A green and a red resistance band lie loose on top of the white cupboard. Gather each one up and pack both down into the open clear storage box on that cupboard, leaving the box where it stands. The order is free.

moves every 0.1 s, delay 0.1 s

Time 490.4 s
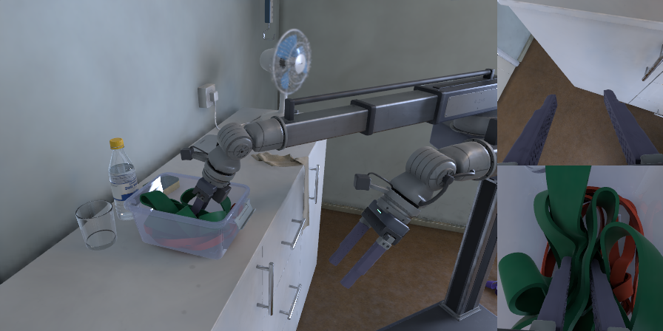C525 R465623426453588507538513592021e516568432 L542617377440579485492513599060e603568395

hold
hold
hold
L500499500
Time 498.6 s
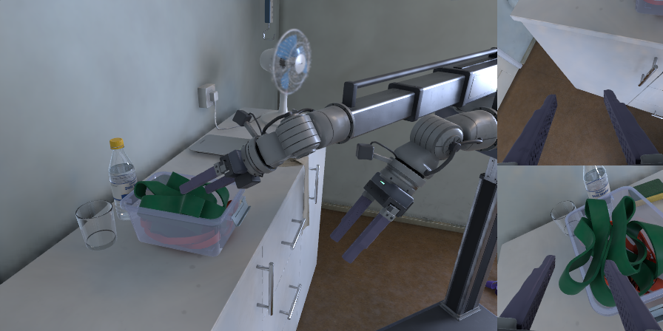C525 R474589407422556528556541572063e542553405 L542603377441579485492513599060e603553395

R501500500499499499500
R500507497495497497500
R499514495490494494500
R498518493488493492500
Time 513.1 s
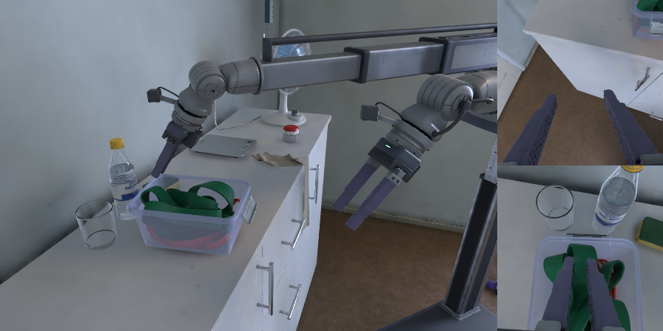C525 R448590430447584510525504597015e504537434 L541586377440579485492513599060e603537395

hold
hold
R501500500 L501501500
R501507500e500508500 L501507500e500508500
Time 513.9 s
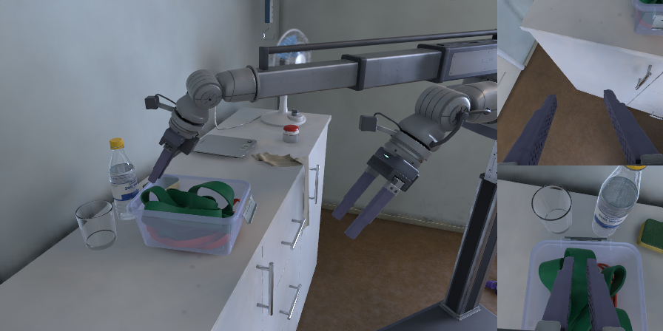C525 R447597431447584510525504597015e503545434 L542593377441579485492513599060e602545395

R501526500e498523500 L501526501e499523500
R501526501e499523500 L501526501e500523500
R501525501e499523500 L501525501e499523500
R501523501e501523500 L501522500e502523500
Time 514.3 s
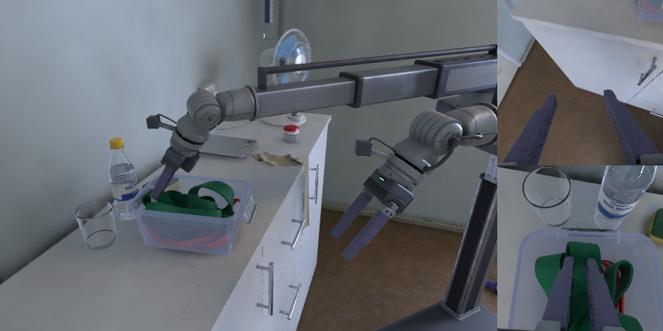C525 R447606431448585510525504597016e503552434 L542603377442580485492513599060e602552395

R500516500e503519499 L500515500e504519501
hold
hold
L501498500
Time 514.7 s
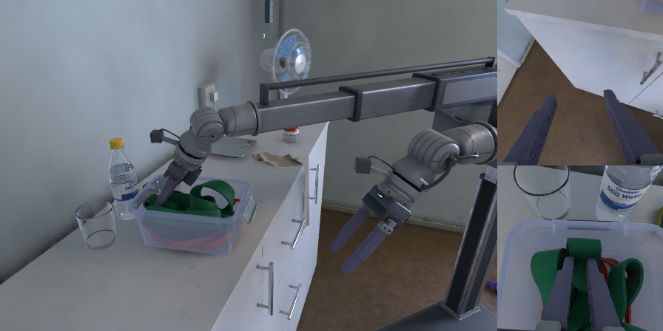C525 R447612431446584510525504597015e504560434 L542609377440579485492513599060e603560395

hold
hold
hold
R500496501e499497500 L500496500e500497500
R500489501e499489500 L500488500e500489500
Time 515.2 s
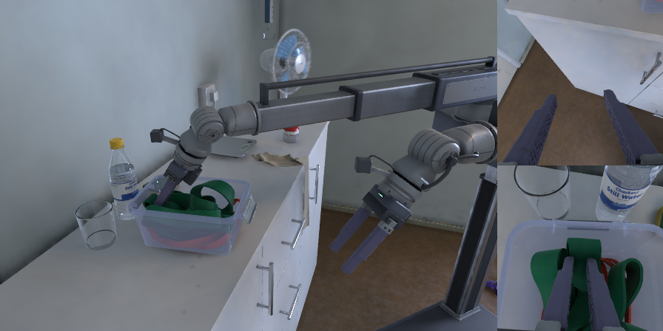C525 R447612431446584510525504597016e504559434 L542609377440579485492513599060e603559395

R501480500e500482500 L501479501e501482501
R500472500e502477499 L501472501e502477501
R500468500e504476499 L501469501e504476501
R500468500e503476500 L501469500e503476501
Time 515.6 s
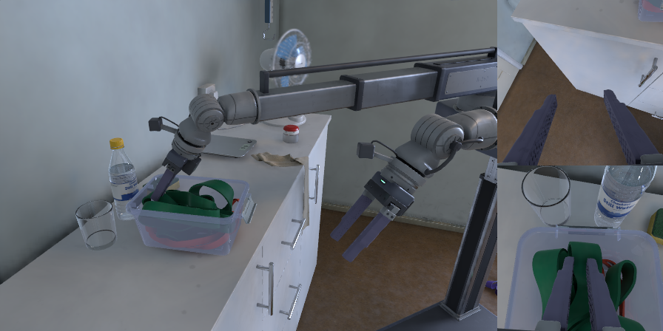C525 R447603431446583511525504597015e504550434 L542599377439578485492513599060e603550395

R501471500e502477500 L501471500e501477500
R501475501e498477500 L501476500e498477499
R501483501e497482501 L501484500e496482499
hold
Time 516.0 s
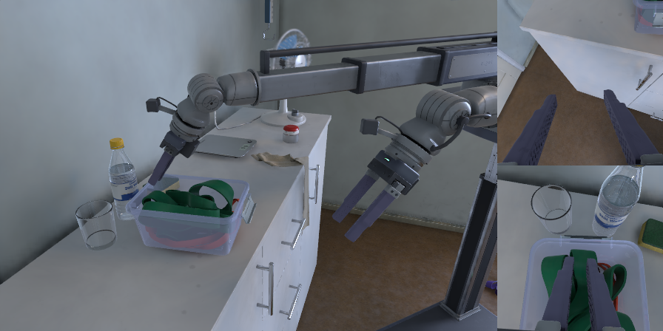C525 R447594431446584510525504597015e503541434 L542591377440579485492513599060e603541395

hold
hold
R508498502500499500500
R517498504
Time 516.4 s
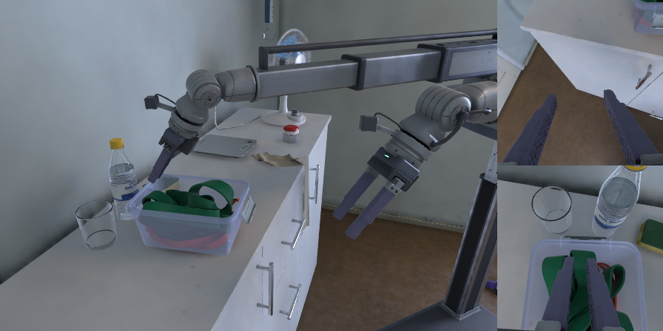C525 R448594431447584510525504597015e504541435 L542591377441579485492513599060e603541395

R527498506
R534499508500499499500
R537499509
R538499509
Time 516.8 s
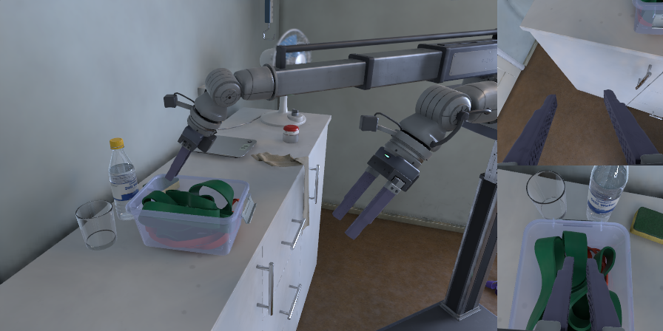C525 R458594434447584510524504597015e512541437 L542591377441579485492513599060e603541395

R537499509
R536499510500500499500
R530499508
R522499506
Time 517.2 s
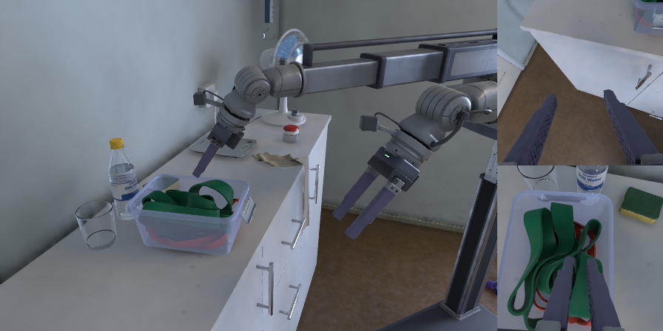C525 R474594438447585509523504597015e530541443 L542590377440579485492513599060e603541395

R512499503
hold
hold
hold
hold
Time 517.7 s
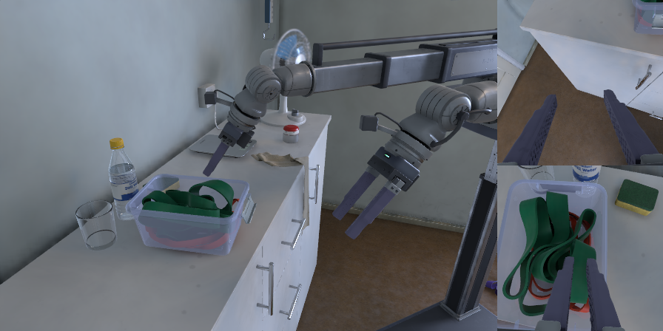C525 R477594439448585510523503597015e532541443 L542591377441579485492513599060e603541395

R501499501
R501503501e500504501 L500503500e499504500
R501511500e500512500 L500511500e499512500
R501520500e499520500 L501520501e499520500
R500526500e497523500 L501526501e498523500
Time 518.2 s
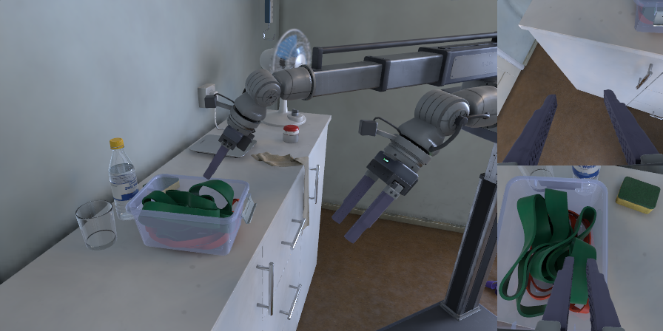C525 R477599439448585510523503597015e532545443 L542595377441579485492513599060e603545395

R500529500e495524501 L501530500e496524499
R501528500e497523501 L500528500e496523499
R501526500e499523501 L501526500e499523500
R501523500e501523500 L501523500e501523500
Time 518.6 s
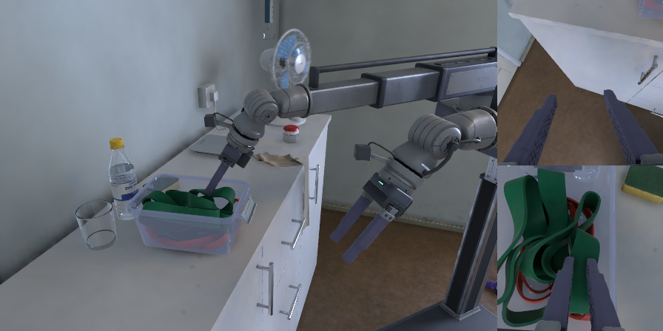C525 R477609439449586509523503597015e532555444 L542606377442580485492513599060e602555395

R501518500e503521500 L501517500e503521501
R500510500 L500509500
hold
hold
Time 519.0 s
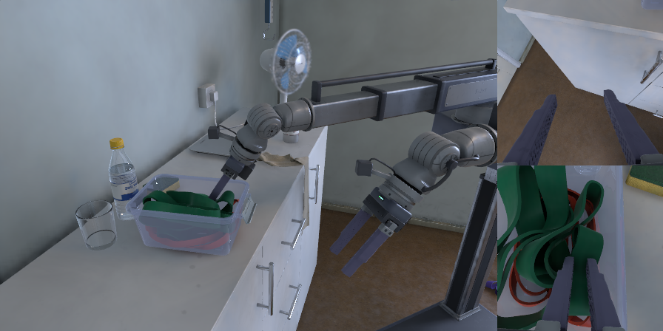C525 R477614438447584509523504597016e533561443 L542610377440579485492513599060e603561395

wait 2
R500499502 L500498500
R500493502e499493500 L500492500e500493500
R500485502e499484500 L500483501e500484500
R500476502e500478500 L499475501e501478501
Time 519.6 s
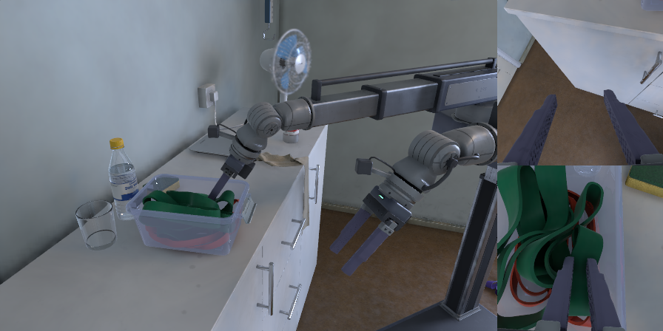C525 R477612439447584509523504597016e533558444 L542608377440579485492513599060e603558395

R500470501e502476499 L500470501e503476501
R500470500e503476499 L501470500e503476501
R501471500e501477499 L501471500e502477500
R501471500e501477500 L501472500e501477500
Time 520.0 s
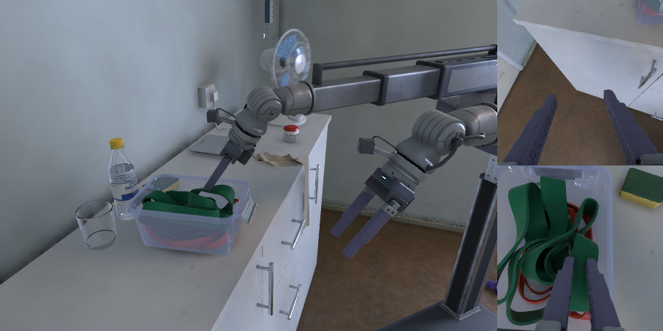C525 R477603439446584510523504597015e533550443 L542599377439578485492513599060e603550395

R501473500e500477500 L500474500e499477500
R501479500e496478501 L501480500e496478499
hold
hold
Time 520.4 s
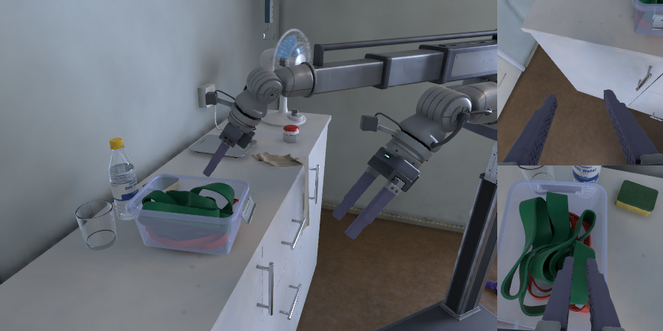C525 R477593439447584510523504597015e533540443 L542590377440579485492513599060e603540395

hold
hold
hold
R510494502500499504509
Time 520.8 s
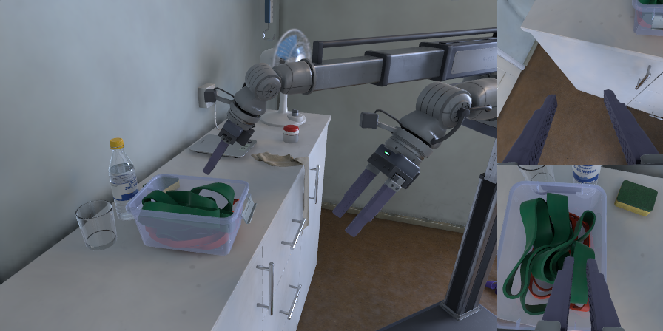C525 R477593439448585509523504597015e532540443 L542589377441579485492513599060e603540395

R521489505501498508525
R536484509501497511500
R547483512500497511534
R553487516499497508500
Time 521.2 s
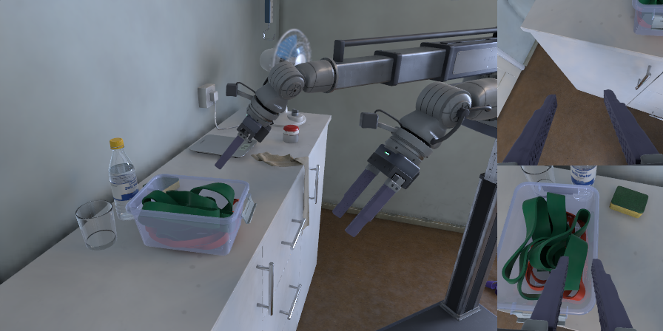C525 R490588442437577508519506598038e552540448 L542589377441579485492513599060e603540395

R554493518499496504527
R553496519499496502500
R551498519498496501514
R543499517499497500500
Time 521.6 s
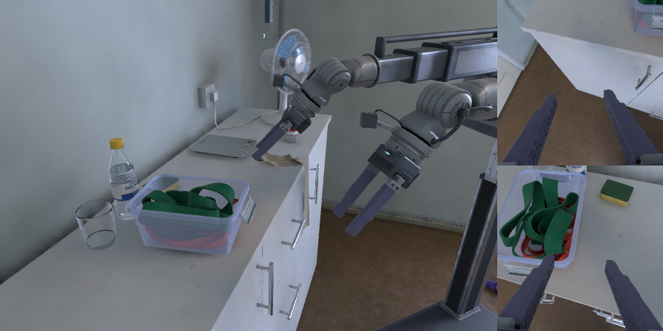C525 R509586449433574504514508599069e570540457 L542589377441579485492513599060e603540395

R531499513499497500500
R516499506 L500499500
hold
hold
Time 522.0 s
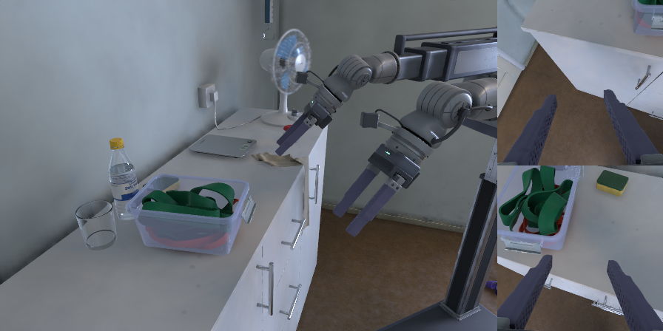C525 R520586454433574500511510599070e584540465 L542589377440579485492513599060e603540395

hold
hold
hold
hold
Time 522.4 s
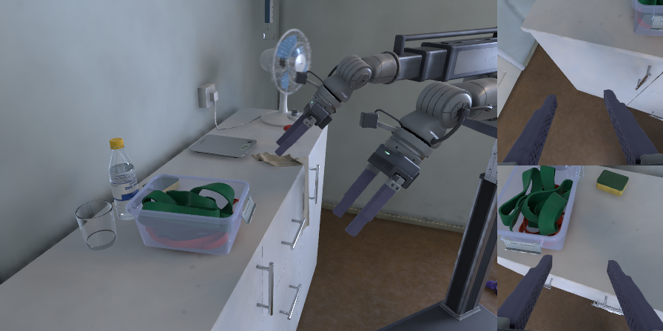C525 R519586454433574500511510599070e584540465 L542589377440579485492513599060e603540395

hold
hold
hold
hold
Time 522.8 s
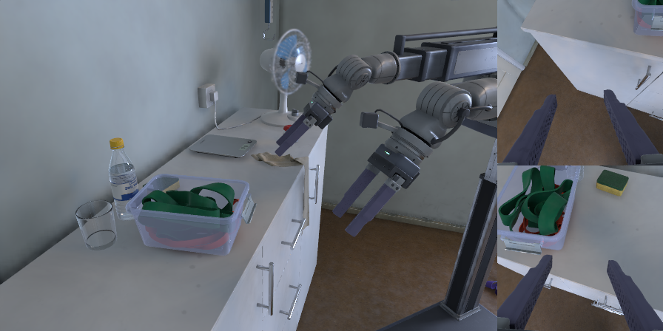C525 R519586454433574500511510599070e584540465 L542589377440579485492513599060e603540395

done
